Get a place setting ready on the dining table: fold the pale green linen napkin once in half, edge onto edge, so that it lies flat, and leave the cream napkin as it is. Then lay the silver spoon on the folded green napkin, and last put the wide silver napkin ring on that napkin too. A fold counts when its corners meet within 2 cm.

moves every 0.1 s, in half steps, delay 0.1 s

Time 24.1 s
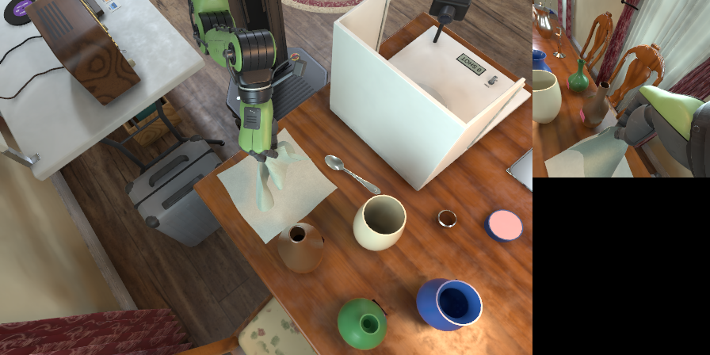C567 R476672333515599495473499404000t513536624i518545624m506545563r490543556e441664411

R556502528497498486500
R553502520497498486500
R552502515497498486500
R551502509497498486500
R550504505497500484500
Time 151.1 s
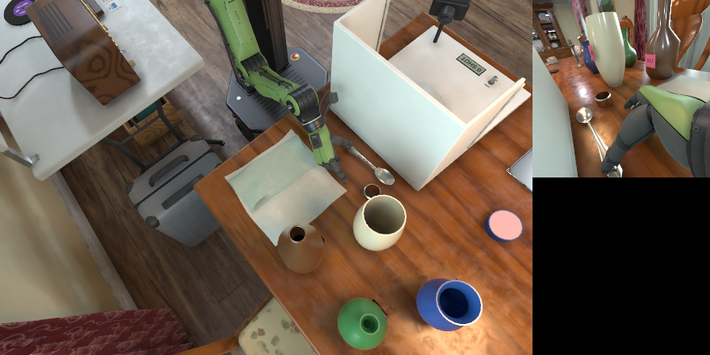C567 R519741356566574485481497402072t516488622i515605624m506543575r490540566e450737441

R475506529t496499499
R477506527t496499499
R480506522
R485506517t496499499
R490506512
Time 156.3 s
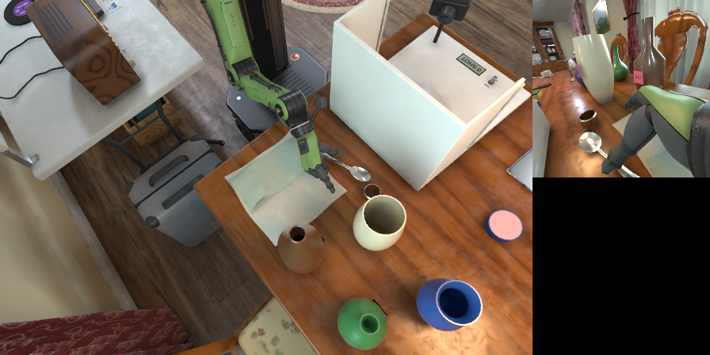C567 R509736347564572473475487404072t515488623i515605624m506543575r490540566e442736437

R446506525509512504500
R457520518511510504500
R476528511509506502500
R491526506
R498518500
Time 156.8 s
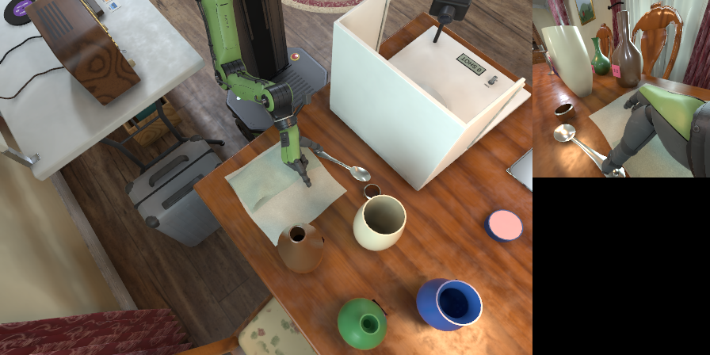C567 R496739352559576473466494406072t515488623i515605624m506543575r490540566e432738439

R502510500
R505508503
R507506507500496502500
R514504511500494502500
R520504519500492500500t497500500
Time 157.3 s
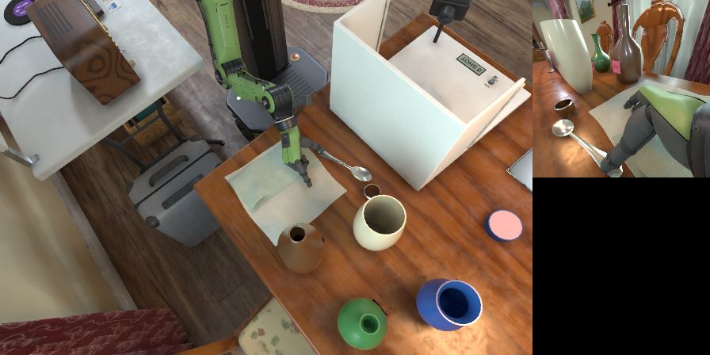C567 R497741354560576475467494406071t517488623i515605624m506543575r490540566e432739440

R527504523498490500500t496499500
R531506525498488502500
R533508524500488502500t495499499
R534508520500490502500
R532506516500490500500t494499499
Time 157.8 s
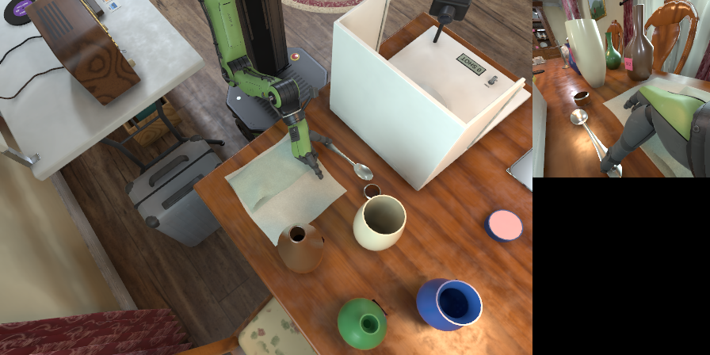C567 R505741360561576480475494403071t518489623i515605624m506543575r490540566e438740444

R529506513498492500500t494499499
R520504506498494500500t494499499
R511504502498496502500
R504502499
R502496498496498501500
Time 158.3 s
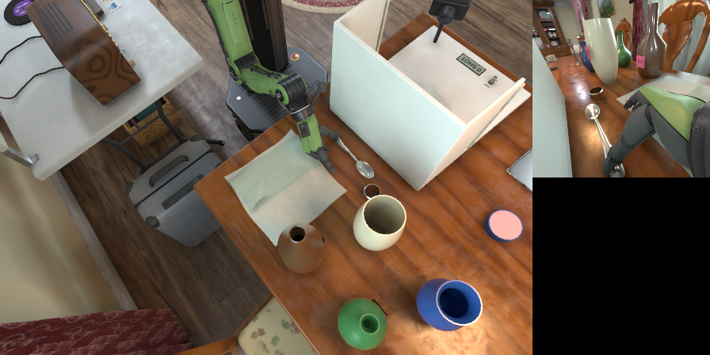C567 R512741364563576484481495402072t515488623i515605624m506543575r490540566e443741446

R502480491494498501500t496500500
R507468482494498501500
R517474460t501500500
R527490440498502500500t504500500
R534498424
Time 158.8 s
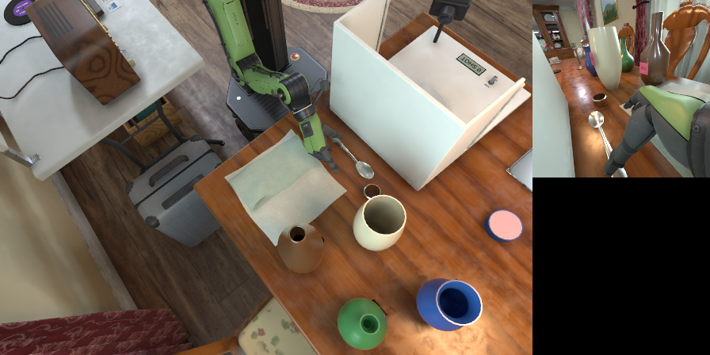C567 R514736360562576483483492402072t511487622i515605624m506543575r490540566e446738442

R536498420
R534494420
R532496425500502498500
R523510439502504498500
R512526457504504499500
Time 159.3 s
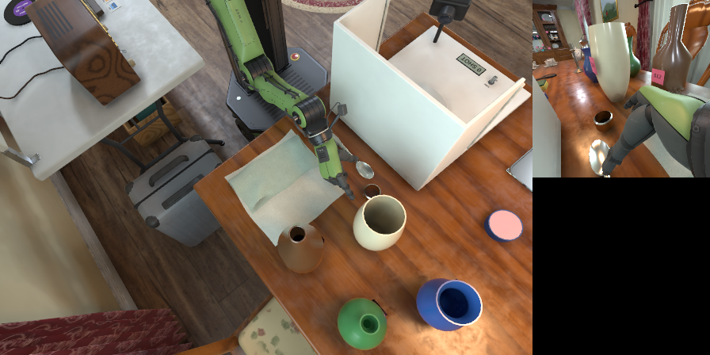C567 R523735339562576482481492402072t515488623i515605624m506543575r490540566e457727429

R504530477504502499500
R500524492
R498514500500500500500
R498510500
R496510499
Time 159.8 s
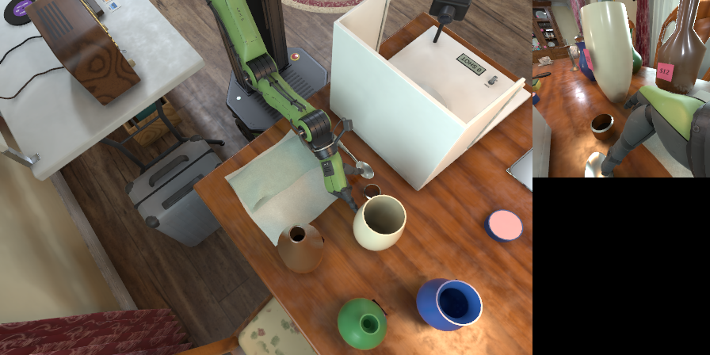C567 R525741333562576482480494402073t516487622i515605624m506543575r490540566e459723426

R491510496500502500500
R480508494500504500500
R472506491500506502500t496502500
R465506488498506502500t494502500
R461506489498506500500
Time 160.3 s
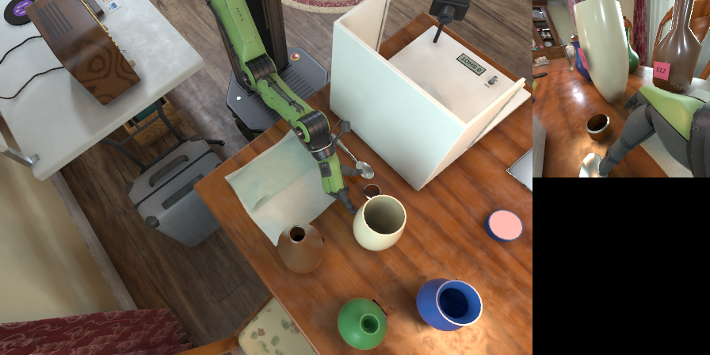C567 R523741332562576481477495403074t519486622i515605624m506543575r490540566e458723426

R466500494498506500500t499501501
R473498497500506500500t501500501
R481500498t501500501
R487498498
R492490502500500502500
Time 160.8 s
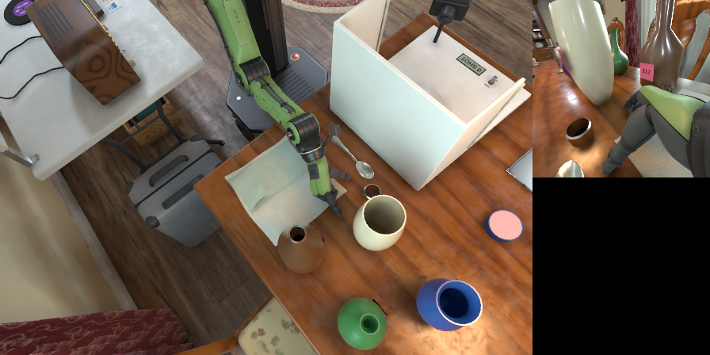C567 R515742331561576478472494404072t515488623i515605624m506543575r490540566e453725426

R496480503501500504500
R498472502499498504500
R498472502499498504500
R498482500
R500492500500500502500
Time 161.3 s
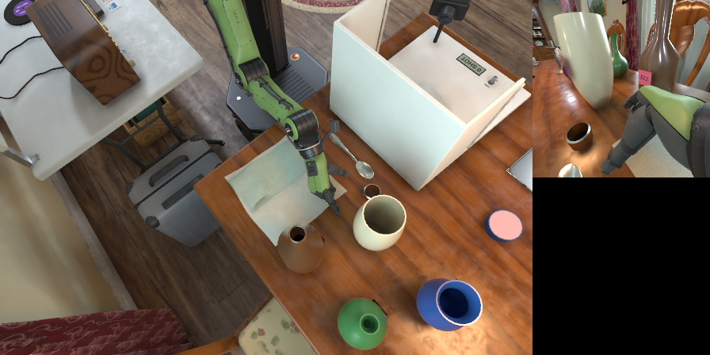C567 R514737331559578478473493404072t515488623i515605624m506543575r490540566e453724425

hold
hold
R506500501500498498500
R515498503498496498500
R530498507497494496500
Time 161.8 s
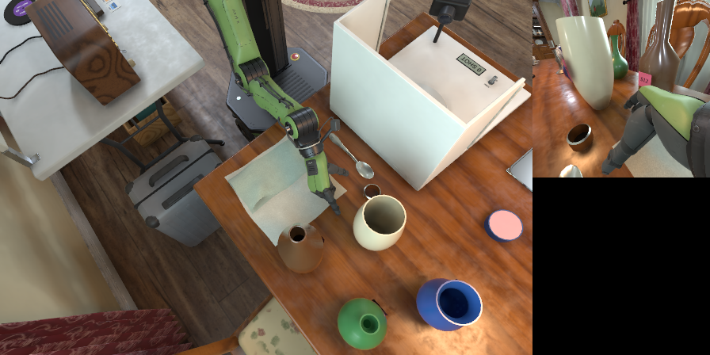C567 R514736331558578478474493404072t515488623i515605624m506543575r490540566e453724424

R541496511497492496500
R549498513497490496500
R552500515498490498500
R545510514500492498500
R532520510502494500500
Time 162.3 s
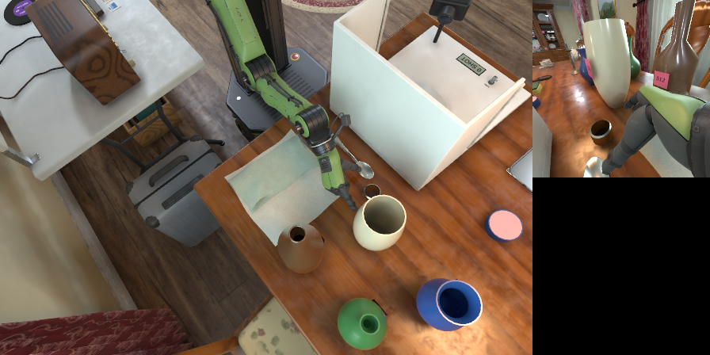C567 R525736334562576481481491402072t515488623i515605624m506543575r490540566e459723426

R518526507504498499500
R505524503
R500518502
R500514500
R498512498
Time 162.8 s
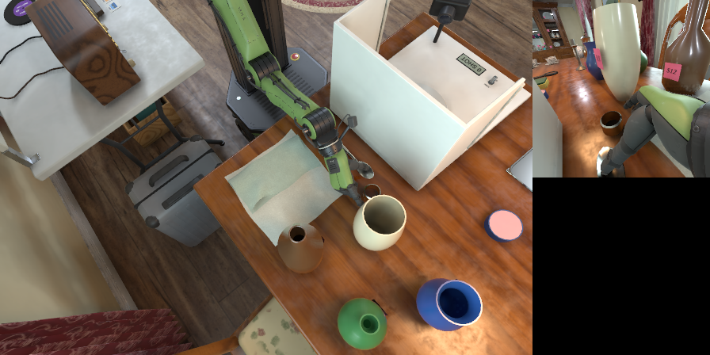C567 R529740336563576484483493402072t517487623i515605624m506543575r490540566e461723427

R493510495
R484508491500502502500t495502501
R475508488500504502500t494503501
R471506485500506500500t493504501
R467506486500506500500t492505501
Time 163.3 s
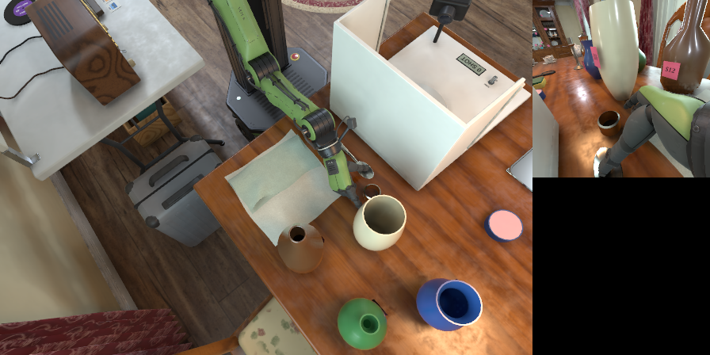C567 R528741335562576484481494402074t519485622i515605624m506543575r490540566e461723426

R465506486498506500500t492505501
R465508486498506502500t491505501
R463510489500506502500t491505501
R464508491500506502500t494504501
R468500494498506500500t500501500
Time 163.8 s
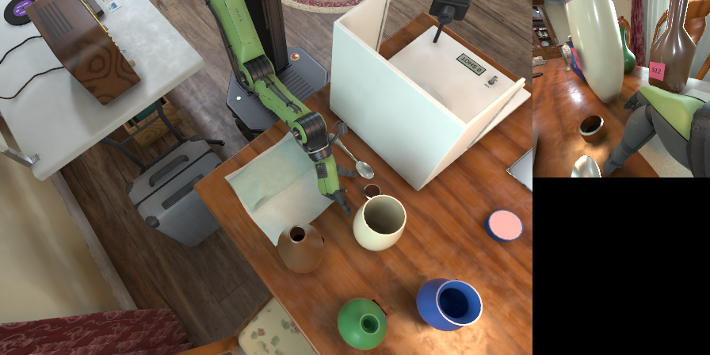C567 R520742331561576480475495403071t513488623i515605624m506543575r490540566e456724425

R473500495498504500500
R481502498t501499500
R489500498
R494490501500500502500
R496480503501500504500
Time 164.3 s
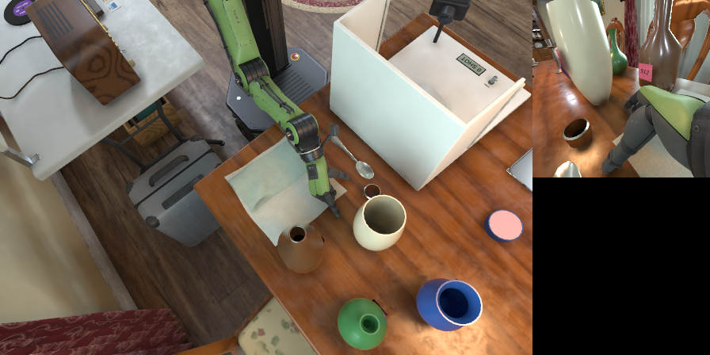C567 R514742330560576478472494404071t515488623i515605624m506543575r490540566e452725426

R498470502499498504500t501500500
R498470502499498504500
R500482502
Rt500499500
hold
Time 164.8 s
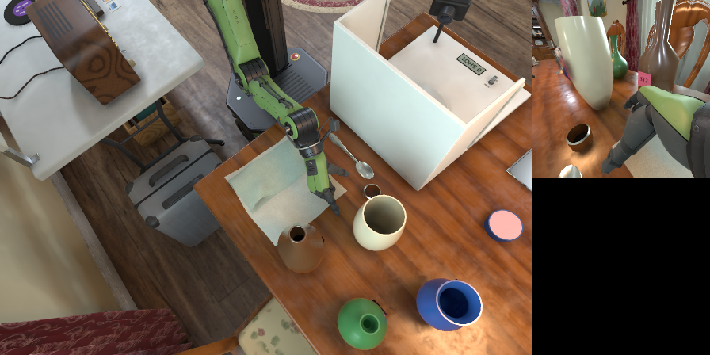C567 R514736331558578478473493404071t515488623i515605624m506543575r490540566e453724424

hold
R507500503498498500500
R515498505496494501500
R529498511491490498500
R542494516489488496500
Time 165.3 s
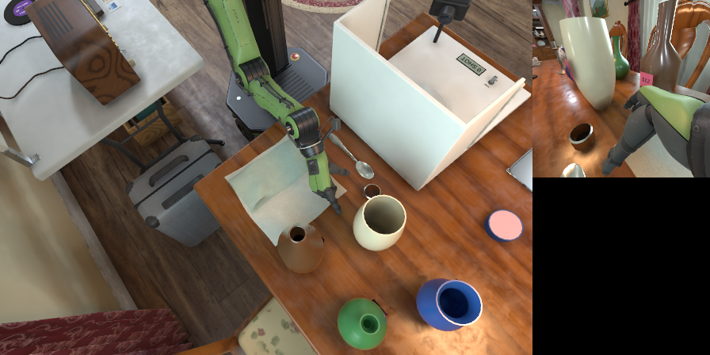C567 R515736332558578478475492404072t515487623i515605624m506543575r490540566e453724425

R555492522489486496500
R562490525489484496500
R564494524493486495500
R559500521495488497500
R548508517495490497500
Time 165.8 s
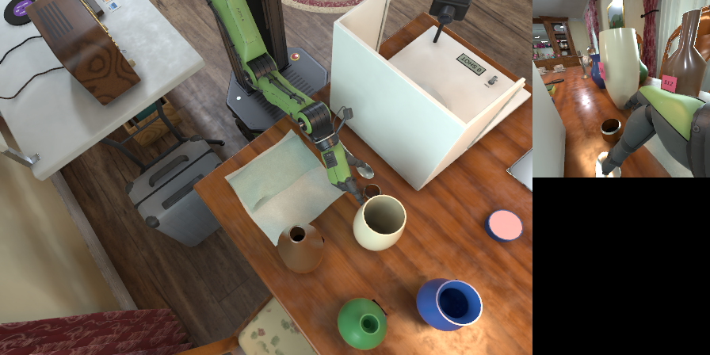C567 R529734337564574479487484402072t515488623i515605624m506543575r490540566e460725429

R537516513493492495500
R522518508486494492500
R509516506480496492500
R499510504484498493500
R498506502491498496500
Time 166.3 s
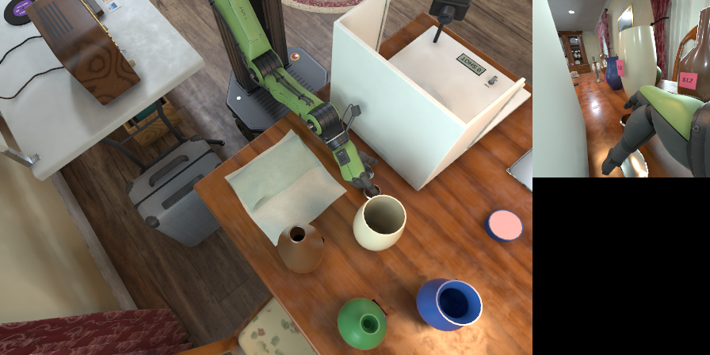C567 R538737340569568477493474404072t515488623i515605624m506543575r490540566e462727433

R500502500496498501500
R499502496502498508500
R498498488505498515500
R493498483506498519500
R487500484509500517500
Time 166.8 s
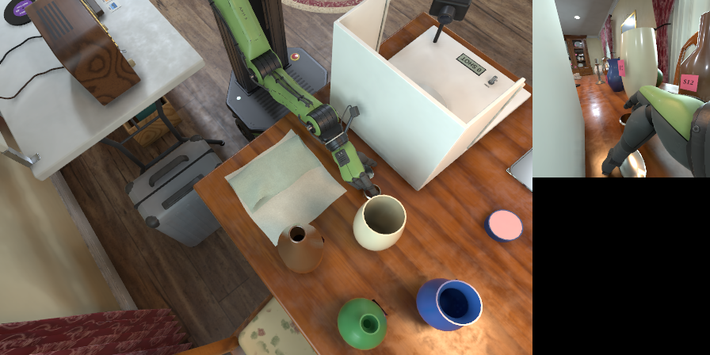C567 R537738339567570476495472404072t515488623i515605624m506543575r490540566e462727432

R479504488512504510500
R475506486512510500500
R475508485513514491500
R474506483509512492500
R474500483504508497500
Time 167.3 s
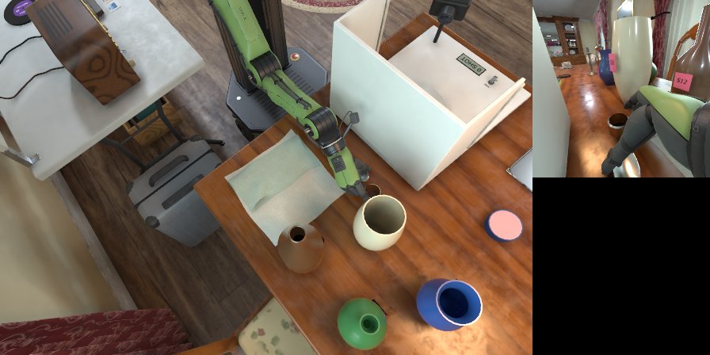C567 R532740335562576480491481402072t515487623i515605624m506543575r490540566e462724428

R473500485500506500500
R471500487500506500500
R474500491500504500500
R478500492500504500500
R484500493
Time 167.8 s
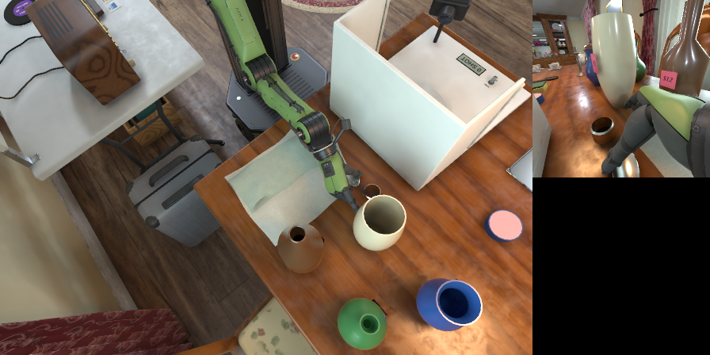C567 R525740331562575477485483403072t515487623i515605624m506543575r490540566e458724426

R491498496500502500500
R498490500
R502482502502500502500
R507476503505500503500
R507474503505500503500
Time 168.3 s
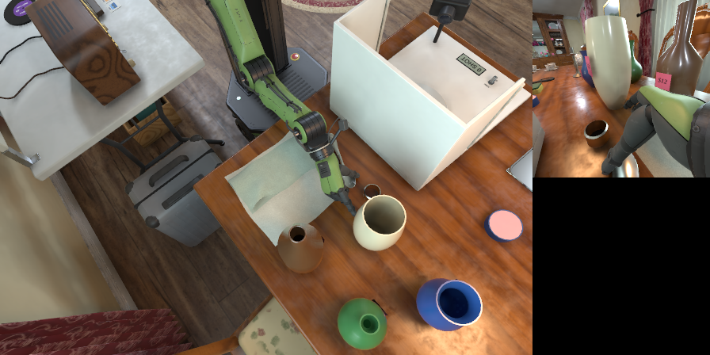C567 R523738331561576477483483403072t515487623i515605624m506543575r490540566e457724426

hold
R500494502
R500500502
hold
Rt500506501i500496501
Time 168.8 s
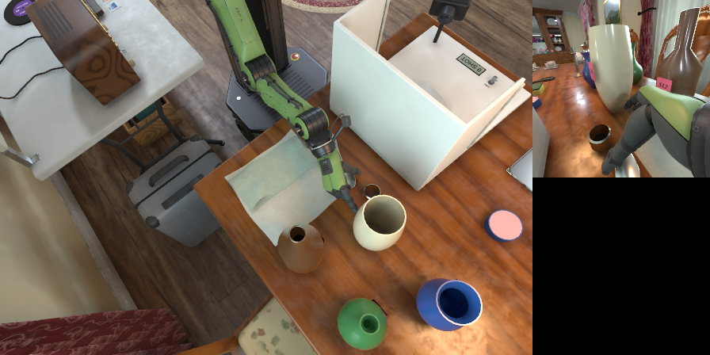C567 R524735331560577478483485402072t515487623i515605624m506543575r490540566e458722425

R500498500501498504500t500514502i500489502
R498496502502496510500t500514501i500484499
R497492507505492517500t500511501i500487495
R496488511507488525500t500505500i500488487
R494484513506484529500i501489484
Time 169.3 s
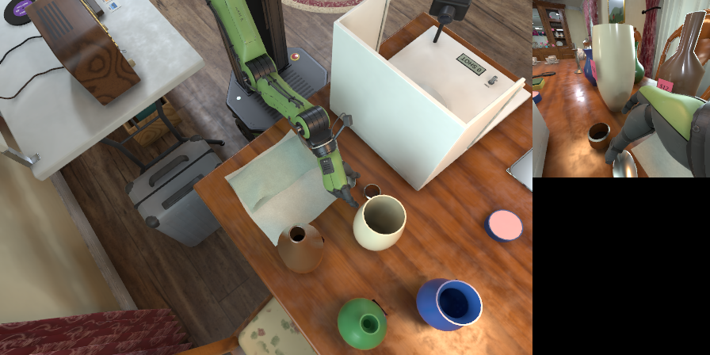C567 R523734332555581481487486402049t515502626i515588623m506543575r490540566e459721424

R491484518506482531500t500499497i501490488
R491486518504480532500t500504494i501492495
R491488518504478532500t500511486i500497499
R491490516502476530500t500511484i500497500
R491490516501474528500t500509488
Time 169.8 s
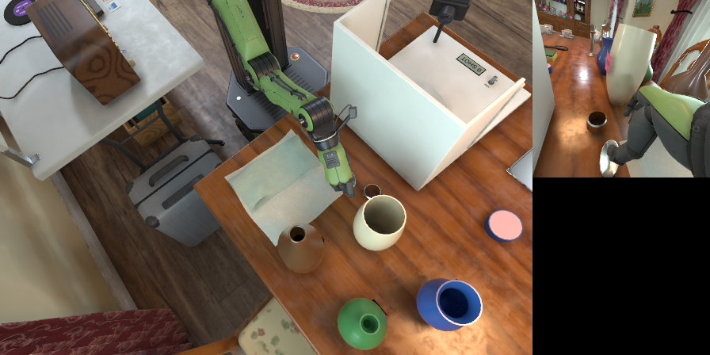C567 R520731337532594493508490401034t516510619i516573608m506543575r490540566e463716421

R491490516501474528500t501506496i500499500
R491492516499474527500t500503501i501494499m500500499r500500499
R492496514499472527500t501502499i500499500r500501500
R494496513497470525500t500503497i500497499r500500499
R496498511494470523500t501502498i500503501r500500501
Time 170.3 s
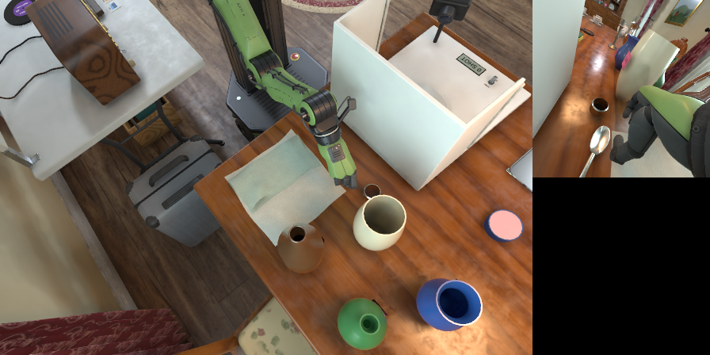C567 R516729341508600497534495406022t516520608i517569607m506543574r490540566e465712419

R496502511492470522500m500500501
R496502513492470520500
R497502515490470520500
R499502515489468518500
R499502516487468519500
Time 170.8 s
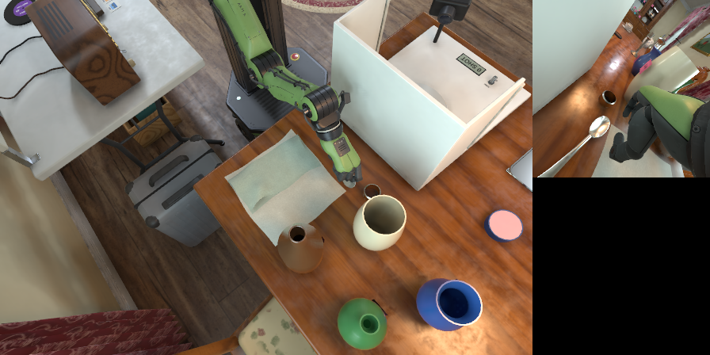C567 R515729344489599489559497420021t517522606i517572608m506543575r490540567e466713420

R499502516487470519500
R499502516487470517500
R503504516485470515500
R505506517482470514500
R505508517480470512500
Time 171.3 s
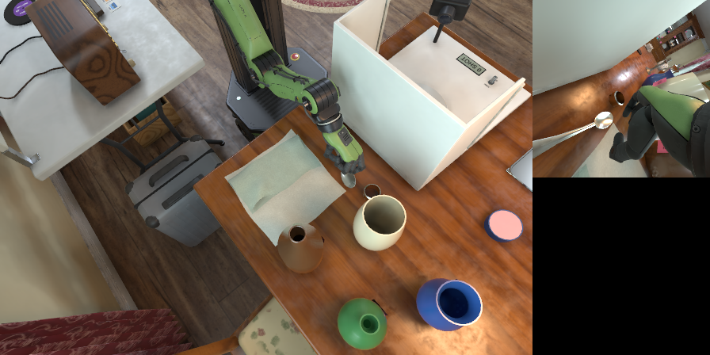C567 R514730347479594472580500440021t517522606i517572608m506543575r490540567e465718424

R505510517478470512500
R505512515476472511500
R507516515476472511500
R507520515476474511500
R505520513473476509500
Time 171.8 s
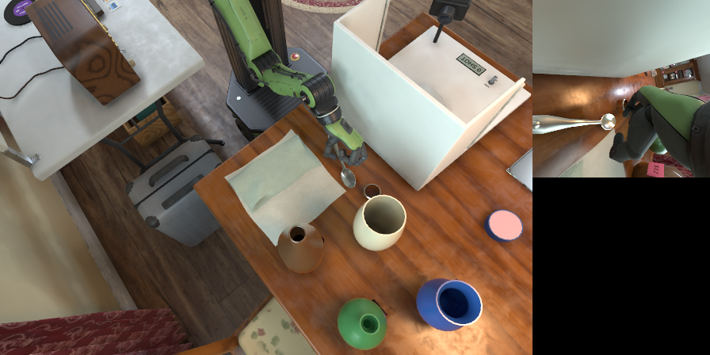C567 R516732351480583447593499463021t517522606i517572608m506543575r490540567e463726432

R504520509473478507500
R505516507475482507500
R505512505480488504500
R503508504488492502500
hold
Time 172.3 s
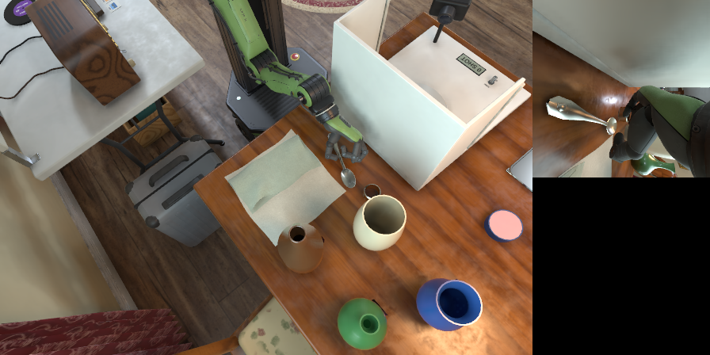C567 R517736352486567427598500481021t517522606i517572608m506543575r490540567e459734440

hold
R500512500500500500500
R500524500
R498530500
R498530500
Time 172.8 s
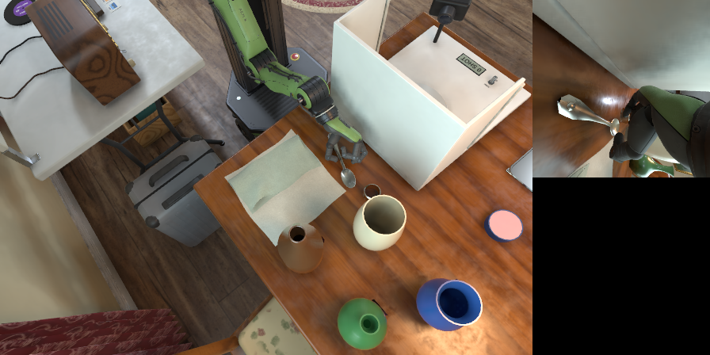C567 R517739352487565425598500483021t517522606i517572608m506543575r490540567e458735442

R498528500
R500524502
R500516502
hold
hold
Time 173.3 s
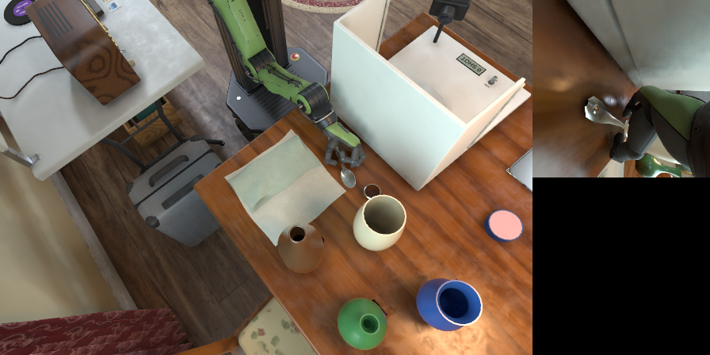C567 R517745353487565425598500483021t517522606i517572608m506543575r490540567e457737444

Rt500504500i500495500
Rt501505500
Ri501495500
Ri501494500
hold
Rt500502500i500494499
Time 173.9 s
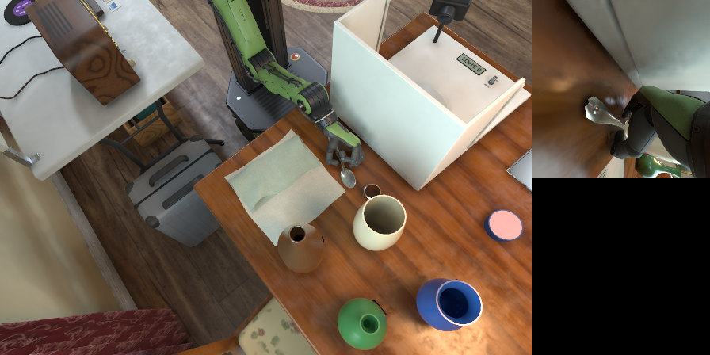C567 R517745353487565425598500483014t517526606i517567608m506543575r490540567e457737444

Rt500503500i500494499
Ri501494500
Rt501503500i501495500
Rt501506497i501493496m500500498r500500498
Rt502514493i503486491m500500497r500500497
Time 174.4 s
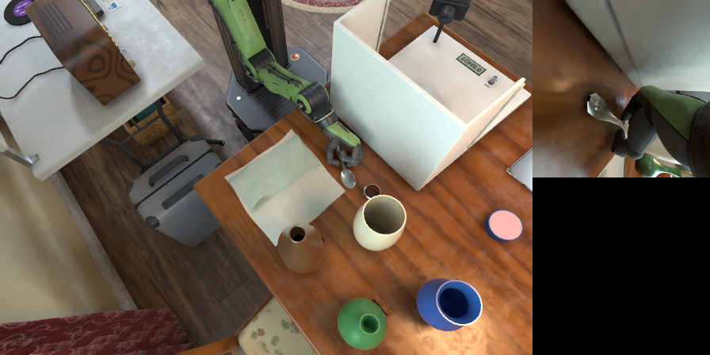C567 R517745353487565425598500483009t517529607i518562609m506543574r490540567e457737444

Rt502519490i504481487m500500497r500500497
Ri504483489m500500497r500500497
Rt501519491i503481488m500500497r500500497
Rt502519491i504480488m500500497r500500497
Rm500500497r500500497
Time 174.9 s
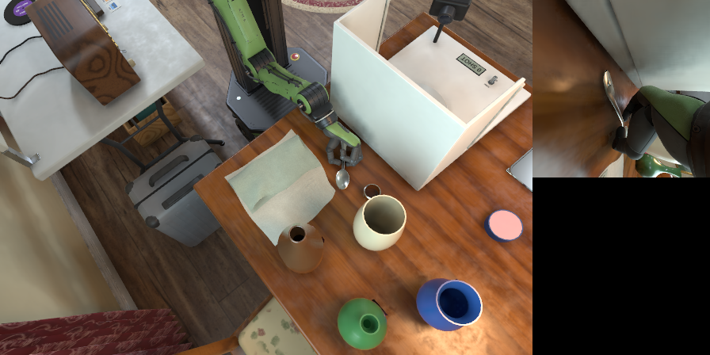C567 R517745353487565425598500483004t518533605i518560607m506543570r490540562e457737444

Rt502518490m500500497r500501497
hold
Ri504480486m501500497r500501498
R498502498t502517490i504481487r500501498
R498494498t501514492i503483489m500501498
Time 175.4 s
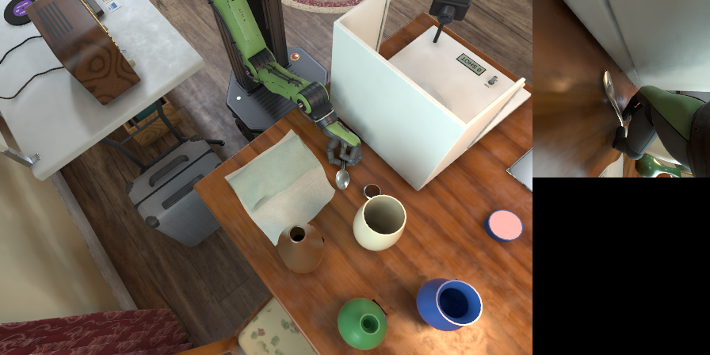C567 R517745353487565425598500483004t518533606i518560608m506543565r490541558e457737444

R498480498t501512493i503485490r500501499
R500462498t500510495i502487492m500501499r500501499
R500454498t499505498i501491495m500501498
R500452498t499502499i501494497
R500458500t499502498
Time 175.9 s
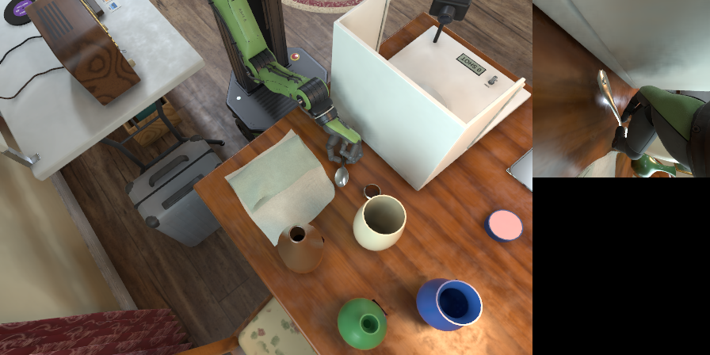C567 R517739353487565425598500482004t518533606i518559608m507545563r490543556e458735442

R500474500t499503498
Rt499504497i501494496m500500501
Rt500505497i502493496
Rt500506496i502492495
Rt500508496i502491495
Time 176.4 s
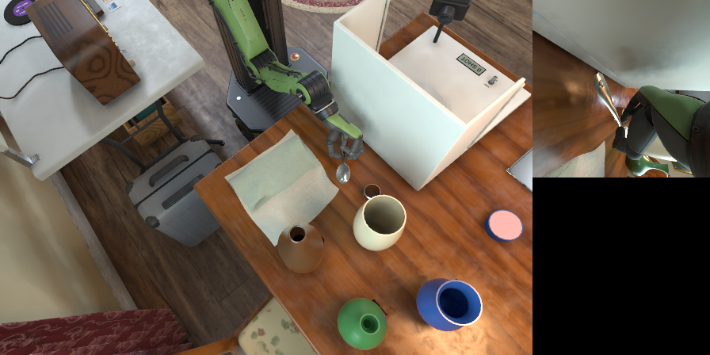C567 R517733353487565425598500482004t518533607i518559608m506545562r490543556e459734440

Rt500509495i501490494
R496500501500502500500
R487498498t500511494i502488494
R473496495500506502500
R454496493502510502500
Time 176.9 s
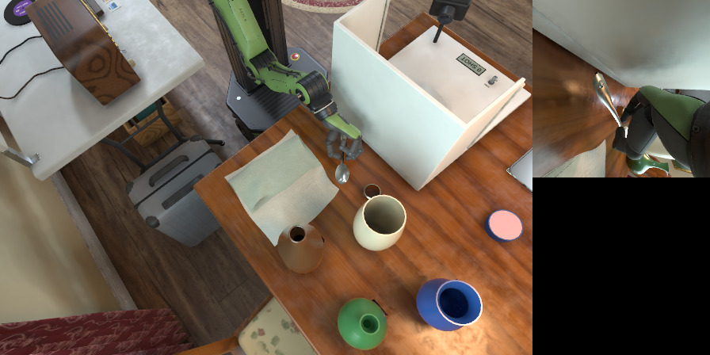C567 R516733352486565426598500481004t518533607i518558608m506545563r490543556e459734440

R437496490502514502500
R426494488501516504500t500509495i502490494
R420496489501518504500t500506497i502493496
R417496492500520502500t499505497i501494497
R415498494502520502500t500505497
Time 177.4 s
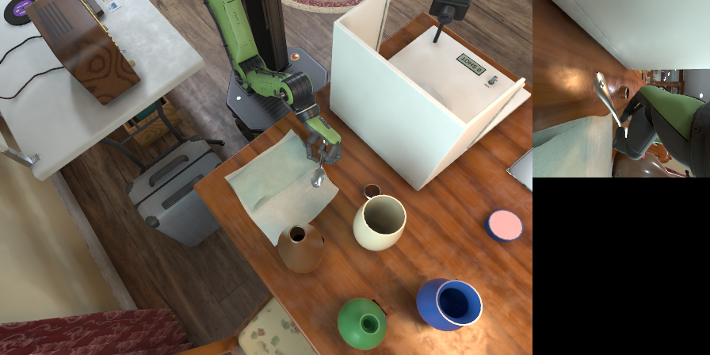C567 R499732350475566429595503469004t518533607i518558608m506545563r490543556e448735437

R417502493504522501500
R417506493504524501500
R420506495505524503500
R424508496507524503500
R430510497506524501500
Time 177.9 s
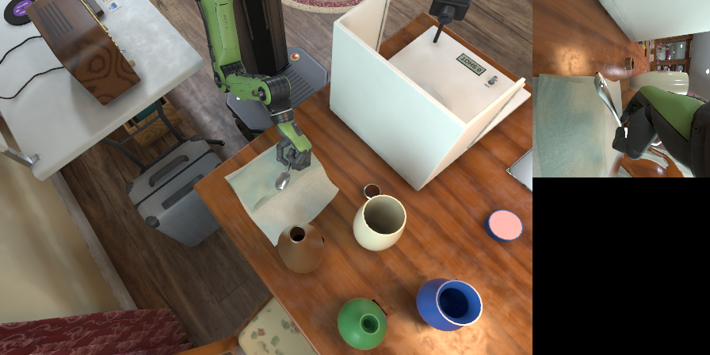C567 R477733349461568438587505451004t518533607i518558608m506545563r490543556e431735434

R438516498504522499500
R450524495504518499500
R465528497504512499500
R482528499504508499500
R490524502504504499500
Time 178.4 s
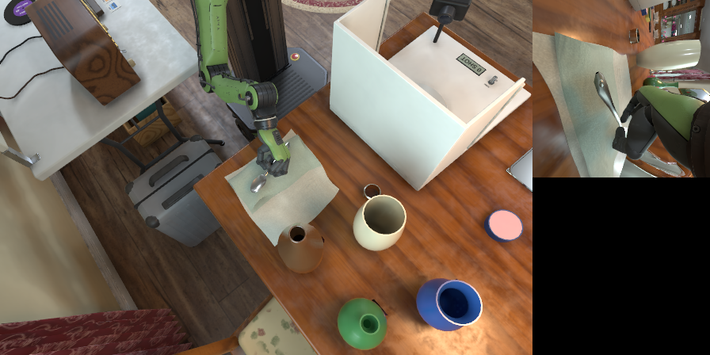C567 R462738348452571449577507437004t518533607i518558608m506545563r490543556e420733433

R496520503502502498500
R500514500
R502508500
R502506500502500500500
hold
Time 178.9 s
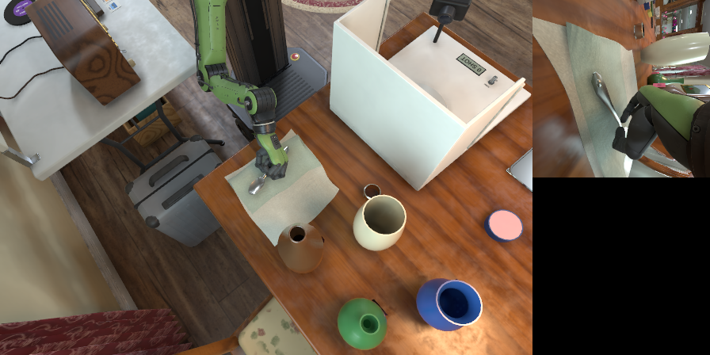C567 R460743348452572451576507436004t518533607i518558608m506545563r490543556e419734434

hold
hold
Rt500502499i501497499
Rt501500500i500499500
Rt500498500i500501500
